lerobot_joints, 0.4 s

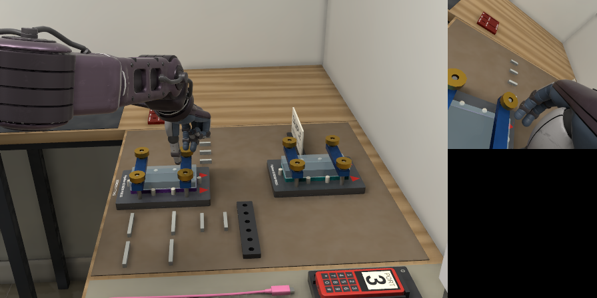R joints 105 66 -121 116 84 -35 6, 462 -193 90, 0 0 -100, 71 70 0, 36, tips 13 15 105, 20 63 105, 5 63 105, -8 33 56, -18 33 50. Torso joints 617. Base. Camera 190 -968 537, 36 80 -48, 91 -42 -2
{"j1.pos": 105.4, "j2.pos": 66.1, "j3.pos": -121.4, "j4.pos": 115.9, "j5.pos": 84.1, "j6.pos": -35.1, "j7.pos": 6.3, "grip.pos": 44, "thumb_x.pos": 12.6, "thumb_y.pos": 14.9, "thumb_z.pos": 104.8, "index_x.pos": 19.6, "index_y.pos": 63.1, "index_z.pos": 105.3, "middle_x.pos": 5.4, "middle_y.pos": 63.2, "middle_z.pos": 105.3, "ring_x.pos": -8.0, "ring_y.pos": 33.4, "ring_z.pos": 55.7, "little_x.pos": -18.0, "little_y.pos": 32.9, "little_z.pos": 49.9, "t1.pos": 617.1, "forward.pos": 0.0, "left.pos": 0.0, "turn_left.pos": 0.0}

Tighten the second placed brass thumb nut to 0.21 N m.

{"j1.pos": 100.6, "j2.pos": 69.1, "j3.pos": -116.8, "j4.pos": 107.6, "j5.pos": 111.3, "j6.pos": -41.1, "j7.pos": -38.2, "grip.pos": 44, "thumb_x.pos": 12.6, "thumb_y.pos": 14.7, "thumb_z.pos": 104.8, "index_x.pos": 19.6, "index_y.pos": 62.9, "index_z.pos": 105.3, "middle_x.pos": 5.4, "middle_y.pos": 63.6, "middle_z.pos": 105.4, "ring_x.pos": -8.0, "ring_y.pos": 33.3, "ring_z.pos": 55.7, "little_x.pos": -17.9, "little_y.pos": 33.0, "little_z.pos": 49.9, "t1.pos": 617.1, "forward.pos": 0.2, "left.pos": 0.0, "turn_left.pos": 0.0}
